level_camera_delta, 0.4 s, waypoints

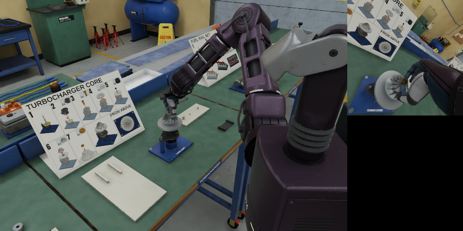R -32 538 863, 0 100 0, -43 0 90, 10, tips 14 24 91, 14 56 91, 6 37 62, -8 34 55, -18 33 50. Base. Camera 716, -2 54 84, 100 3 0

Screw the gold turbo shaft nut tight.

R498499504501397501500t500499500i500500500m500500499r500500499l501500499 B500500500
